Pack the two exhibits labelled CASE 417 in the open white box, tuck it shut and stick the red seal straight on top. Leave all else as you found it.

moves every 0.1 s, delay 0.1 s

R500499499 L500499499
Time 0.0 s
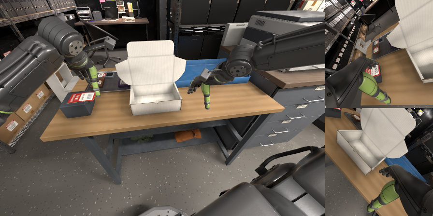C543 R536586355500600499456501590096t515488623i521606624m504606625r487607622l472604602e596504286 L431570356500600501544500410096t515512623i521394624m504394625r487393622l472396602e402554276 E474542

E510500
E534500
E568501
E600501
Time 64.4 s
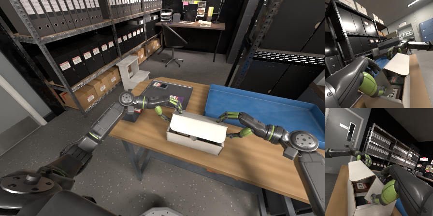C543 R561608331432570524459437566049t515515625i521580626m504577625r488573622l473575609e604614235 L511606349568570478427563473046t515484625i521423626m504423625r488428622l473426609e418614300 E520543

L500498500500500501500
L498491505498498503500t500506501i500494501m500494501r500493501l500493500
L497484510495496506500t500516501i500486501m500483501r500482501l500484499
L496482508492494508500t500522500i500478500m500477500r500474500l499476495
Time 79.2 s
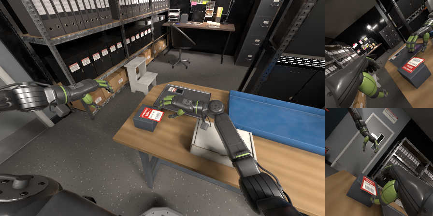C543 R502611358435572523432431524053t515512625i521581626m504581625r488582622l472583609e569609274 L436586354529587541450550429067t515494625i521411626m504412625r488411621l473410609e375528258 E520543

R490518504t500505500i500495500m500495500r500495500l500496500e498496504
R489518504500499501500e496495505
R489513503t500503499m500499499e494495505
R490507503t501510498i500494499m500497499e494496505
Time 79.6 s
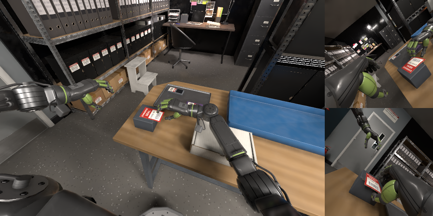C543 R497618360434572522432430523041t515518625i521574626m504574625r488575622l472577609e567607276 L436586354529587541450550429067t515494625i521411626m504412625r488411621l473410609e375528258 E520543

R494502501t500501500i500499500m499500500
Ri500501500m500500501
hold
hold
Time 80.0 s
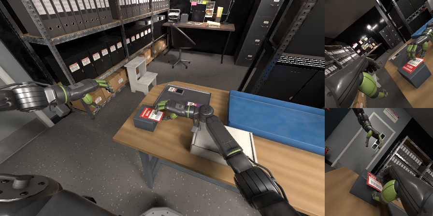C543 R495620361434572522432430523036t515522624i521572625m504573625r488574622l472576609e566606277 L437586354529587541450550429067t515494625i521411626m504412625r488411621l473410609e375528258 E520543

hold
hold
Rt500506500i500495500m500494500r500495500l500495500 Lt500490500i500510500m500512500r500512500l500512500
hold
Ri500495500m500494500r500494500l500495500 Lt500491500i500510500m500512500r500512500l500511500
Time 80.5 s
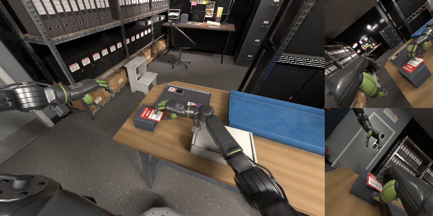C543 R495620361434572522432430523032t515523625i521571625m504570626r488571622l472573609e566606277 L436586354529587541450550429057t515490625i521417626m504419626r488418622l473418610e375528258 E520543

Rt500505500i500495500m500494500r500494500l500495500 Lt500491500r500505500
Rt500505500i500495500m500494500r500494500l500495500 Lt500498500i500506500m500504500r500505500l500503500
Rt500505500i500495500m500494500r500494500l500495500 Lt500496500i500505500r500503500
Rt500505500i500494500m500494500r500494500l500495500 Lt500498499i500503499m500502499
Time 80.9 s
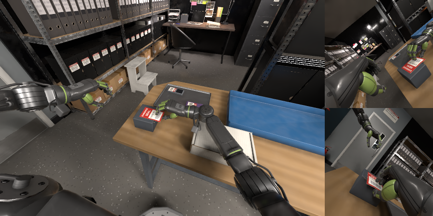C543 R495620361434572522432430523019t515530625i521564626m504562626r488564622l472567609e566606277 L436586354529587541450550429040t515482625i521426626m504427626r488427621l473425609e375528258 E520543

Rt500505500i500494500m500494500r500494500l500494500 Lt500491498i500504499m500503499
Rt500505500i500494500m500494500r500494500l500494500 Lt500498500i500501500m501500500
Rt500505500i500494500m500494500r500494500l501494500 Lm500499500
Rt500505500i500494500m500494500r500494500l501494500
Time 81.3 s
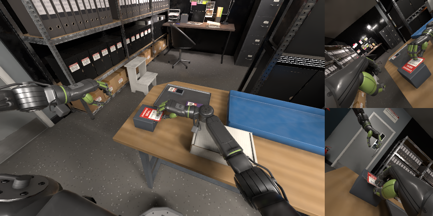C543 R495620361434572522432430523006t515536625i521557626m504555626r488556622l472560609e566606277 L436586354529587541450550429032t515476624i521429625m504429625r488428621l473425609e375528258 E520543

Rt500505500i500494500m500499499l500494500 Lt500501500
Rt500506499
Rt500506498i500496498m500495498r500495499l500494500
Rt500508497i499494497m500494498
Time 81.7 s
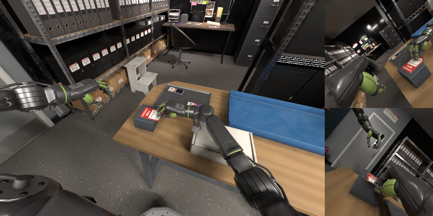C543 R495620361434571522432430523000t515540625i521553627m504554626r488551622l472553609e566606277 L436586354529587541450550429035t515478624i521429626m504428625r488428621l473425609e375528258 E520543

Rt501510497i499491497m500492498
R497497501500501499500t501511496i499491497
R492490503t501512496e501491506
R485482506t501513495i500491496e501483512
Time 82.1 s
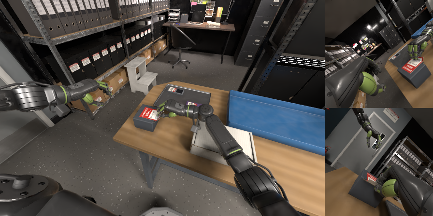C543 R494619361434572523432431523000t515541624i521552626m504552626r488547621l472549609e566606277 L436586354529587541450550429035t515478624i521429626m504428625r488428621l473425609e375528258 E520543

R477474508t501516494e498477516
R471472509m501495497e493475518
R473470509t501517493i499491496m501494496e493473517
R477469507e495471516
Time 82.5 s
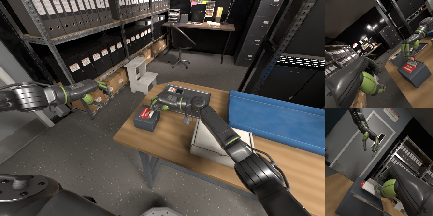C543 R485611364435572522432431523000t516540624i522551625m504551626r488547621l472549609e565598283 L436586354529587541450550429035t515478624i521429626m504428625r488428621l473425609e375528258 E520543

R479468506e493470516
R488468502e499473512
R500468496501501501500
R518476490 L505500498499500500500
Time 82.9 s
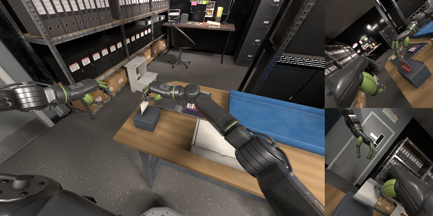C543 R477596367435572523432431523000t516540624i522551625m504551625r488547621l472549609e564585289 L437586354529587541450550429035t515478624i521429626m504428625r488428621l473425609e375528258 E520543

R534486483500502501500 L513502498498500501500
R543492480500502502500 L526504496496500502500
R546497478501502502500 L539506495494501502500
R545500478501502502500e541508476 L547509495493501503500
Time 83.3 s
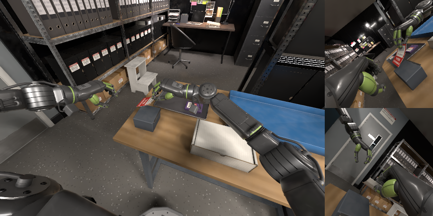C543 R491590360434571525434429525000t516540624i522551625m504551625r488547621l472549609e579585285 L444588353527589537449546427035t515478624i521429626m504428625r488428621l473425609e375528262 E520543

R545501478500502501500 L550510495492501503500
R538500481500501501500 L543508494493500502500e500537538
R527500486t502517494i498490496m500494497 L532505495495500501500e498547529
R519499489500500501500 L522502497497501501500e499552522
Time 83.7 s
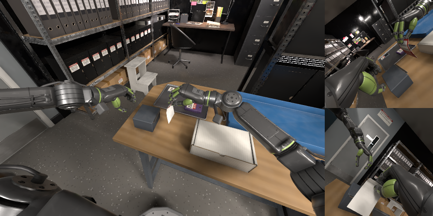C543 R509591352434570528436428526000t516540624i522551625m504551625r488547621l472549609e595588274 L463593351524593527447536423035t515478624i521429626m504428625r488428621l473425609e375538278 E520543

R517499490500501500500 L518503497498500501500e503573520
R517500491500501500500 L518503497497500501500e511581521
R521499490500501501500 L524504496496501502500e525573528
R531500485500501501500t502516494i499488495 L536507495495501503500
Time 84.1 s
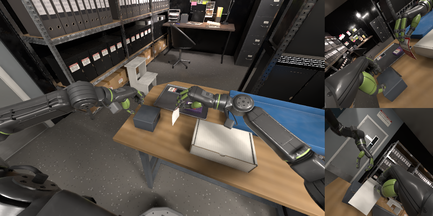C543 R516591348434569529436428527000t516541624i521552626m503550625r488547621l472549609e602590268 L471594350523595522446531422035t515478624i521429626m504428625r488428621l473425609e377567287 E520543

R540500481501501501500 L546508494494501503500
R544500479501502501500e523503468 L551509493492501503500
R544500478500502501500e522500468 L551509493492501503500
R542499479500501501500e518501469 L551509493492501503500
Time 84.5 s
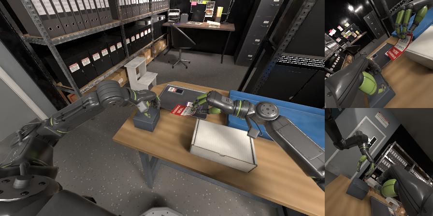C543 R533591341434568531438427528000t516541624i520552626m503550625r488547621l472549609e610591257 L490599347519597512444521420035t515478624i521429626m504428625r488428621l473425609e397590305 E520543

R537499481501501501500e514501473 L550510493493501503500
R530500484e511499478 L549510494493501503500
R524500488 L545509494493500503500
R516499492 L534506495495500502500
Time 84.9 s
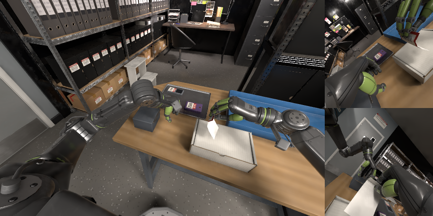C543 R548592334433567533440426529000t516541624i520552626m503550625r488547621l472549609e616592244 L511604345515599500442508419035t515478624i521429626m504428625r488428621l473425609e422597317 E520543

R509499495 L522504497497500501500
R503499497 L509501498498500500500
hold
hold
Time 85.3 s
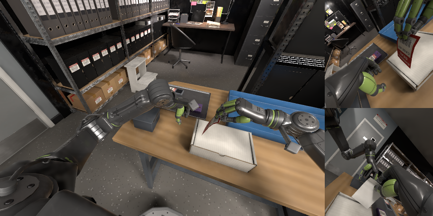C543 R552592332433567533440426529000t516541624i520552626m503550625r488547621l472549609e618591241 L519605344513599495442503418035t515478624i521429626m504428625r488428621l473425609e433597320 E520543

L499499500
hold
Ri500487495m501495498
hold
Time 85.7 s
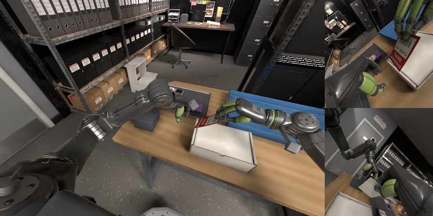C543 R552592332433567533439426529000t516541624i520552626m504550625r488547621l472549609e618591241 L519605344513599495442503418035t515478624i521429626m504428625r488428621l473425609e433597320 E520543

R498498500 L498499500
hold
hold
hold
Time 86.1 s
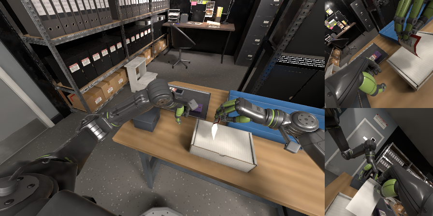C543 R552592332433567533439426529000t516541624i520551626m504550626r488547621l472549609e618591242 L519605344513599495442504418035t515478624i521429626m504428625r488428621l473425609e433597320 E520543

R501499499501495500500 L502500498
R502499499501489499500 L505500497
R503500499501488499500 L507500496
R503502499501490499500 L507500496
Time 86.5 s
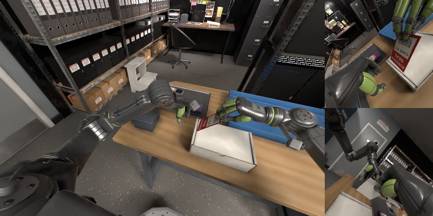C543 R552592332431567526436426522000t516541624i520551626m504550626r488547621l472549609e616591245 L521606343513599495442503418035t515478624i521429626m504428625r488428621l473425609e434598320 E520543

R503505498501494500500 L510500495
R503508498 L512501494
R506510497 L515501493
R510510495 L516502493
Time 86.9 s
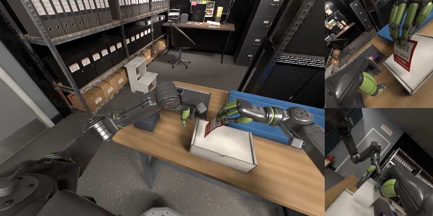C543 R554595331429567522435426516000t516541624i520551626m504550626r488547621l472549609e614592248 L526607341513599495442503418035t515478624i521429626m504428625r488428621l473425609e438598321 E520543

R516512493 L517502493
R521513491e505499490 L517502493501501500500
R523514490 L516501492
R521516491 L516501492
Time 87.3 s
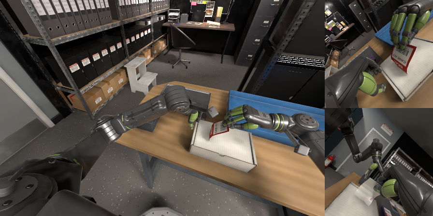C543 R562601328429567522435426517000t516541624i520551626m504550626r488547621l472549609e615593244 L533608339513599495442504419035t515478624i521429626m504428625r488428621l473425609e445599321 E520543

R517516492 L515502493
R515515494 L513502495
R512516495 L510501495
R509515496 L507500496
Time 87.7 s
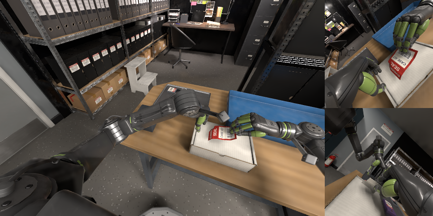C543 R569607326429567522435426517000t516541624i520551626m504550626r488547621l472549609e616595241 L539609336513599495442504419035t515478624i521429626m504428625r488428621l473425609e451599321 E520543

R506514496 L506500497
R504512497 L505500497
R501507499
hold
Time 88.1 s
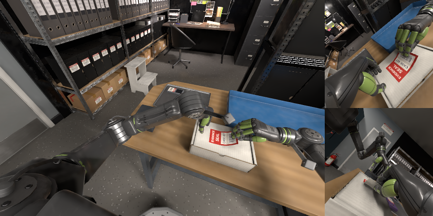C543 R573614324429567522435426517000t516541624i520551626m504550626r488547621l472549609e615597240 L542609335513599495442504419035t515478624i521429626m504428625r488428621l473425609e454600320 E520543

R499499499
hold
hold
hold
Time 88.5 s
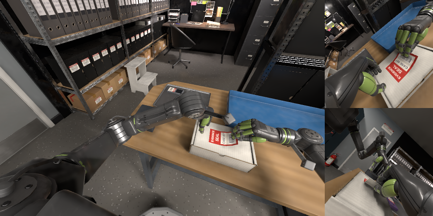C543 R573614324429567522435426517000t516541624i520551626m504550626r488547621l472549609e615597240 L542609335513599496442504419035t515478624i521429626m504428625r488428621l473425609e455600320 E520543

L509503495
L519506490
L525509487
L526510486
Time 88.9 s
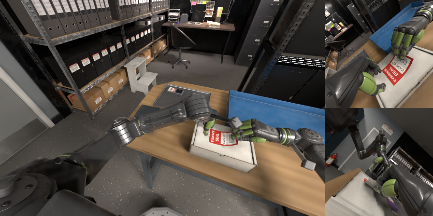C543 R573614324429567522435426517000t516541624i520551626m504550626r488547621l472549609e615597240 L548611332513599495442504419035t515478624i521429626m504428625r488428621l473425609e458600319 E520543

L519510490
L510509494
Rt502516494m500496498 L504508497499499499500
L501507498e500501500
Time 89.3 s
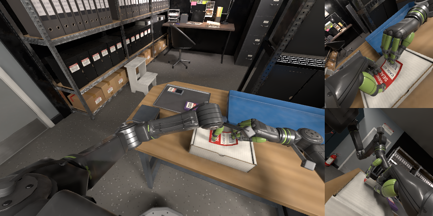C543 R573614324429567522435426517000t516541624i520551626m504550626r488547621l472549609e615597240 L556616329513599495442504419035t515478624i521429626m504428625r488428621l473425609e465602317 E520543

L500503499500500500500
L499500500
Lm500500501
hold
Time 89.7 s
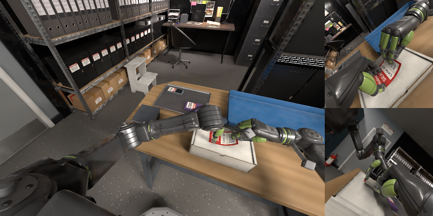C543 R573614324429567522435426517000t516541624i520551626m504550626r488547621l472549609e615597240 L556617329513599495442503419035t515478624i521429626m504428625r488428621l473425609e465602317 E520543

hold
hold
L499502499
L499503499
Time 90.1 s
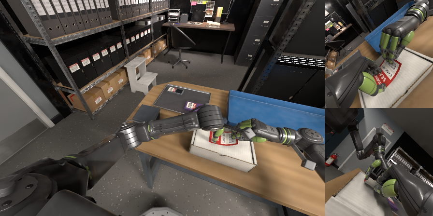C543 R573614324429567522435426517000t516541624i520551626m504550626r488547621l472549609e615597240 L556617329513599495442504419034t515478624i521429626m504429625r488428621l473425609e465602317 E520543

L499503499
Lm501499501
hold
L498503499m500498501
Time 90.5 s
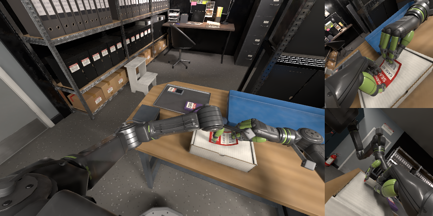C543 R573614324429567522435426517000t516541624i520551626m504550626r488547621l472549609e615597240 L556618329513599496442504418034t515478624i521429626m504429625r488428621l473425609e465602317 E520543

Rt501512496i500490496m500497499
Rt500504499i500497499m500499500
Rt500499500i500501500m500501500r500501500l500501500 Lm500498502
Rt500497500i500503500m500503500r500504500l500504500 Lm500497502
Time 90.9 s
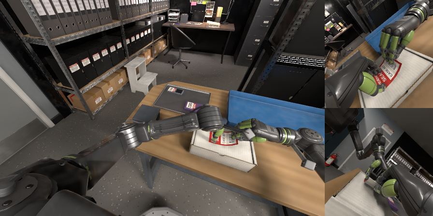C543 R573614324429567522435426517000t516540625i521551626m503550626r488547621l472549609e615597240 L556618329513599496442504419034t515478624i521429626m504429625r488428621l473425609e465602317 E520543

Rt500495500i500507501m500505500r500506500l500505500
Rt500486499i499515499m500515500r500514501l499516501 L499503499
Rt499485499i500512499m500513499r500511500l500513500
Rt499487498i500507499m501508499r500509500
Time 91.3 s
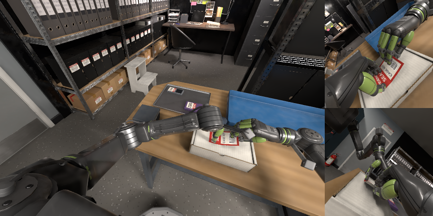C543 R573614324429567522435426516016t516531624i520562626m503561626r488558622l472560610e615597240 L556618329513599496442504419034t515478624i521429626m504429625r488428621l473425609e465602317 E520543

Rt498492499i501501500r500506500l501505499
Li501500500m499497502
Lm499497502
Rt499499500
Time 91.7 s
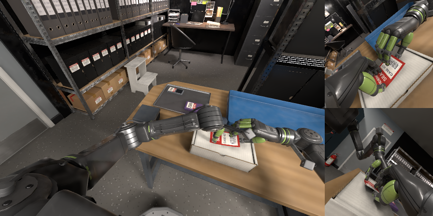C543 R573614324429567522435426516028t515522623i521565625m504565625r488565621l473568609e615597240 L557617329514599496442504419034t515478624i521429626m504428625r488428621l473425609e465602317 E520543

Rt500500501
Rt500502501
hold
Rt501503501 Lm499496502
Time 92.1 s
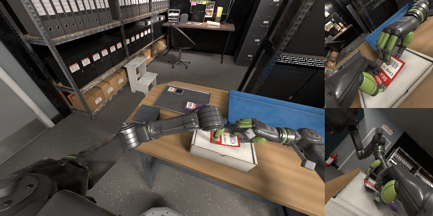C543 R573614324429567522435426517028t514522624i521565625m504565625r488566621l473568609e615597240 L556617329514599496442504419034t515478624i521429626m504428625r488428621l473425609e465602317 E520543

Rt501503500
Rt501503500
Rt501503500
R504498498 Lm500496501
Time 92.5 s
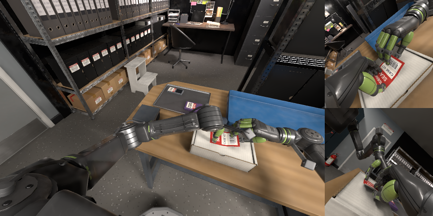C543 R573614324429567522435426517025t514526624i521565625m504565625r488566621l473568609e615597240 L556617329514599496442504419034t515478624i521429626m504428625r488428621l473425609e465602317 E520543

R510497495
R515496493e506493495
R519496492t501501500
R521495492t500501500 Lm500497502
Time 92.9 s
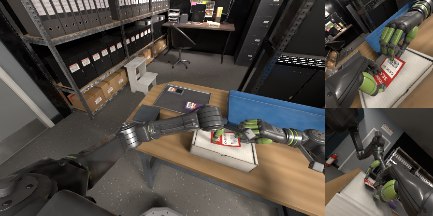C543 R578613322429567522435426516023t515527624i521565625m504565625r488566621l473568609e616595239 L556617329514599496442504419035t515478624i522429626m504427625r488428621l473425609e465602317 E520543

R523494491
R526491489500504499500
R529488487500508499500e507497480 L498502499
R530484485500511500500e507498474 L498494499m499497502
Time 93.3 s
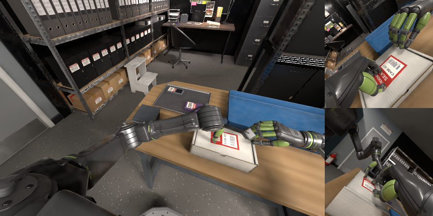C543 R589610318431567525435426519022t515528624i521565625m504565625r488566621l473568609e619593236 L556617329514599496442504419035t515478624i522429626m504428625r488428621l473425609e465602317 E520543

R530481486500513500500e507497472 L501487498
R526477488500513500500e506495472 L516485493m500501500
R522476489500513500500e504496473 L529490488m500503499
R516477491500512500500e504495476 L523500490
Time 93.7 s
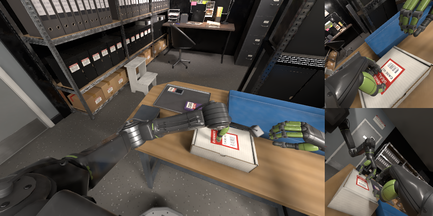C543 R602602313436567538440426531022t515528624i521565625m504565625r488566621l473568609e622591224 L561613327513599495442503419036t515478624i522429626m504426627r488428621l473425609e469600317 E520543

R510479494500510500500e503496482 L509507496
R503486497 L500511499m500501499
L498511500
R499499500 L498507500
